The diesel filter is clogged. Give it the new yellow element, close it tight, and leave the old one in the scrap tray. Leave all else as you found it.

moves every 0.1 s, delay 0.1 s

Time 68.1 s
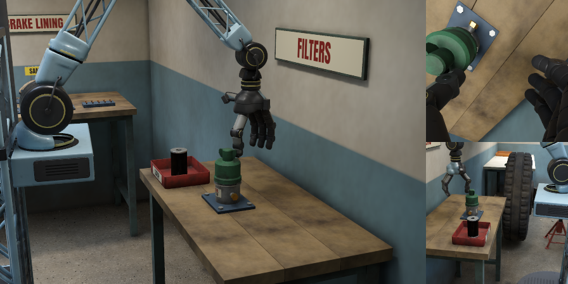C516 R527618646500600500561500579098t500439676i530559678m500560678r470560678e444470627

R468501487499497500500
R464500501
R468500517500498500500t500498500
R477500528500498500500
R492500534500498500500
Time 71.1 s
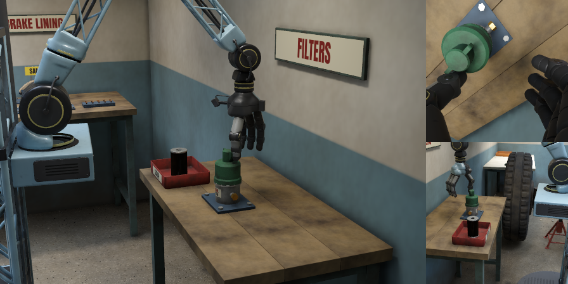C516 R520619642500600500539500592096t500441676i530559678m500560678r470560678e440467623

R471501510500498501500
R480500514t500497500
R485499506
R486499495500500500500
R492500483t500501500
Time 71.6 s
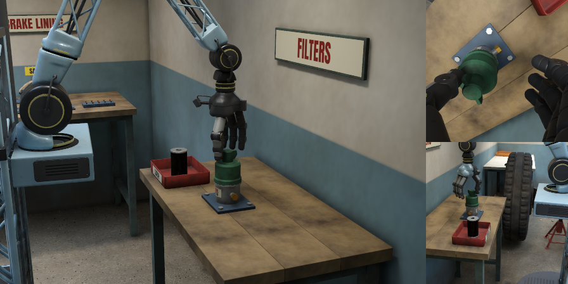C516 R507619645500600500537500593100t500437675i530559678m500560678r470560678e432463623

R501500477
R510501478
R515501482
R512501490
R505500496499500500500
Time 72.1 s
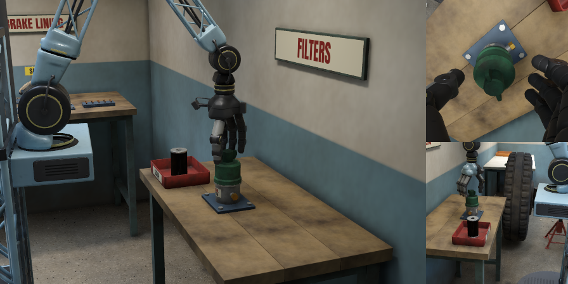C516 R508619635500600501537499593099t500437675i530559678m500560678r470560678e433463619

hold
hold
R500514500t500502501i500498501m500499500r500499500
R500527500t500505501i500494501m500496500r500495500
R500532500t500505500i500495500
